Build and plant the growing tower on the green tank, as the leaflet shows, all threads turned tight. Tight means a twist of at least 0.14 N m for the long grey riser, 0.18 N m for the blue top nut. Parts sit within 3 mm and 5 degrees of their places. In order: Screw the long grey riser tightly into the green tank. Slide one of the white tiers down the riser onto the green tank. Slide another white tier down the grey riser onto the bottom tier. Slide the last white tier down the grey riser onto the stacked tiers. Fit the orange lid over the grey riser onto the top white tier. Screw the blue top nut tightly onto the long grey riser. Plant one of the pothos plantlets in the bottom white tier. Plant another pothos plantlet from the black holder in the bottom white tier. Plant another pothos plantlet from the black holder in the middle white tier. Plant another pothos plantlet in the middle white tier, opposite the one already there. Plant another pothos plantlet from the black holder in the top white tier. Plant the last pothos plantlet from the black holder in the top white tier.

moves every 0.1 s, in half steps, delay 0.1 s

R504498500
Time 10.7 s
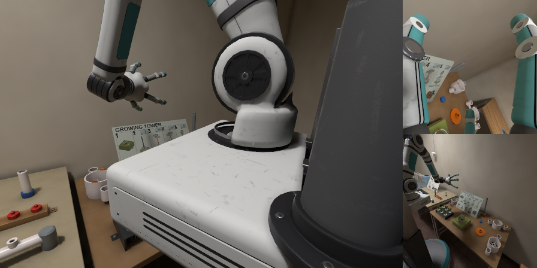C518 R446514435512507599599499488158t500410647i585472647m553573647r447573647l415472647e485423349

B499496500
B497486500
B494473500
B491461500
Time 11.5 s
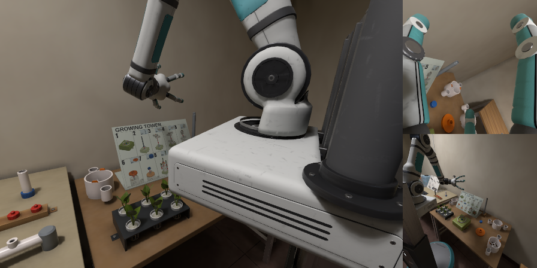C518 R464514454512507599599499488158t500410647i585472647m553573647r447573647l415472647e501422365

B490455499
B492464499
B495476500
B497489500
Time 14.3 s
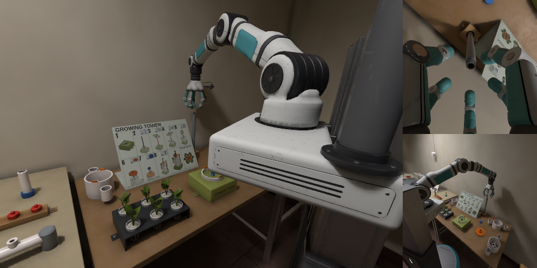C518 R492544529501600500413500451063t500453647i534489647m521529647r479529647l466489647e527459435

R500502496500500500500t500511499i495502499m497496499r503496499l505502499
Rt500511500
Rt500503499i494502498m496495498r503495498l506502498
Rt500512494i479507490m487482490r513482490l521507490
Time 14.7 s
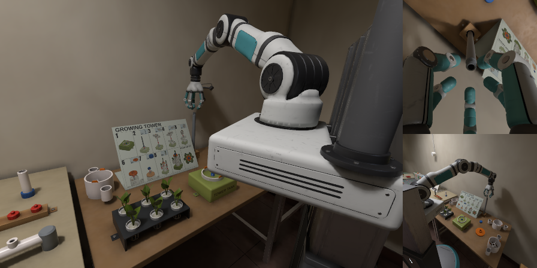C518 R492545529500600500413500451046t500467647i528491646m517524646r483524646l472491646e527460436

Rt500502500i500500501m500500501r500500501l500500501
hold
R501496494t500498503m507509505r493509505
R501496492t500499501
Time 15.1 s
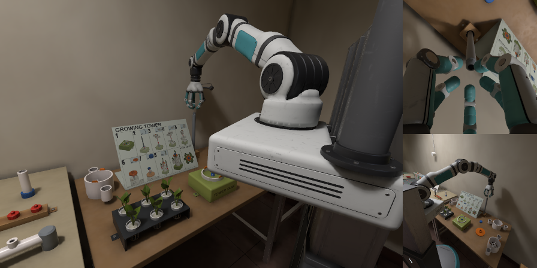C518 R492545529500600500413500451038t500470646i524492646m515521646r485521646l476492646e527460436

R501496494t500502500
Rt500501500
hold
R500502498t500501501i497501500m498498500r502498500l503501500
R500512496t500504501i495502500m497496500r503496500l505502500
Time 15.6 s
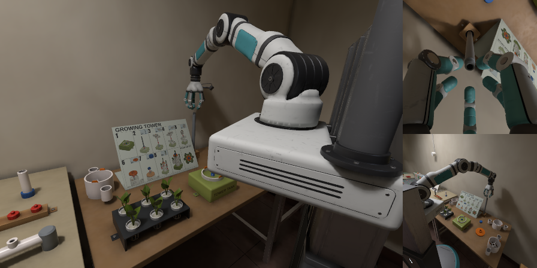C518 R492545528500600500413500451042t500471646i527491647m517523647r483523647l473491647e527459435

R502528496502500502500t500505500m497496500r503496500
R502546496t500502499i497501499m498498499r502498499l503501499
R502556498t500506498i492502497m495494497r505494497l508502497
R500558498t500502500i497501500m499498500r501498500l503501500
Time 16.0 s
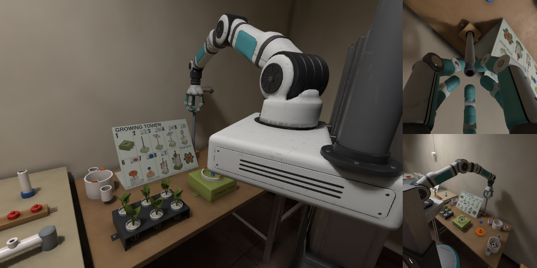C518 R492551528499600500413500451033t500475647i523493647m514520647r486519647l477493647e527460436

R500552498t500504501i496501501m498497501r502497501l504501501
R500542496t500503501i498501501m499498501r501498501l502501501
R502526496t500505500i496501500m498497500r503497500l504501500
R502512496t500506500i495502500m497496500r503496500l505502500
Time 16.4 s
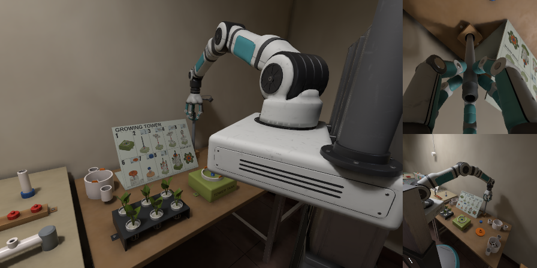C518 R492563528499600500413500451025t500479647i518494647m512516647r488516647l482494647e526465438

Rt500505500i495502500m497496500r503496500l505502500
Rt500505500i500500499m499498500r499500500l500500499
R500498498t500503498i495501497m498497497r503496497l505502497
R500496498t500505496i490503494m495493494r506492494l510503494
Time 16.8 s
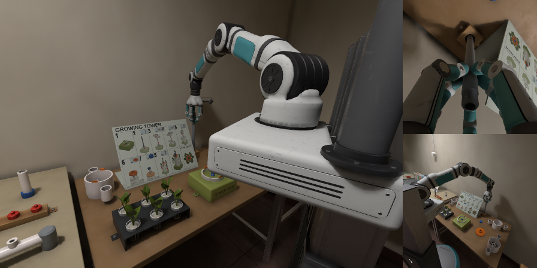C518 R492565528499600500413500451018t500484648i516495648m510514647r490514648l484495648e526466439

R500490498t500508494i486504492m492489492r509488492l514504492
R500478498i487504493r508489493l513504493
R500460496t500508496m493490494
R502446496r507490494
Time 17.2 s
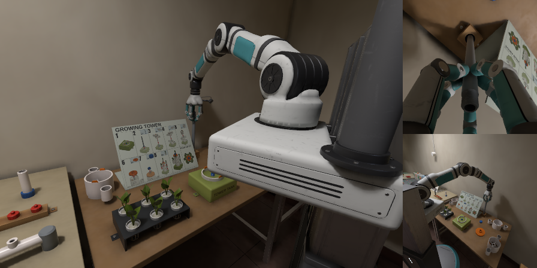C518 R492563528499600500413500451016t500485646i515495646m510513646r490513646l485495646e526465438

R502444496
R505452492
R517466476500498500500
R529474459500492500500
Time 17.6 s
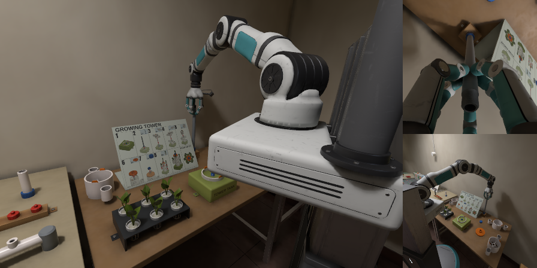C518 R492554528499600500413500451016t500485646i515495646m510513646r490513646l485495646e527460436

R543474440500484500500
R548472427500474500500
R549472419498466500500
R545474416498462498500
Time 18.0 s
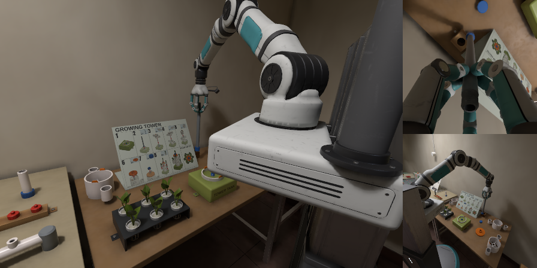C518 R501548516499600501419500441016t500485646i515495646m510513646r490513646l485495646e532445427

R541474414500460498500
R538474411500458500500
R530474409498458500500i488505493m492491494
R522476408498456500500
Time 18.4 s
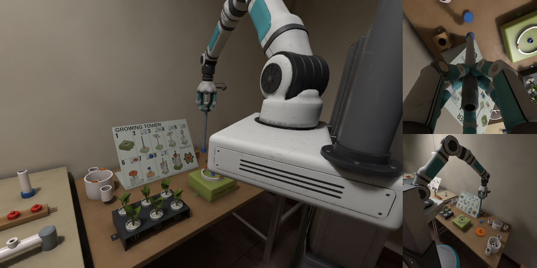C518 R510543498499600501440500420016t500485646i515495646m510513646r490513646l485495646e538430413

R514476407498456500500
R508478406500456500500
R506480404500456500500
R506482404498458500500
